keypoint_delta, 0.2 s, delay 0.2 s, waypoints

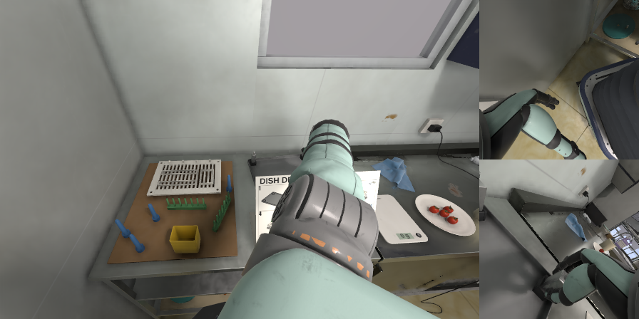R 409 646 620, 0 100 0, 98 0 18, 24, tips 13 21 105, 18 57 106, 3 57 106. L -213 958 -280, 69 73 5, 73 -68 -10, 81, tips 13 10 103, 18 -89 104, 3 -90 105. Base. Head -59 40. Camera 1496, 2 66 75, 100 -2 0

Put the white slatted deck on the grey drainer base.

R501499500483500497516500503t500491500i500509500m500508500 L499501500501498500502499501t500500500 B500500500 E501500
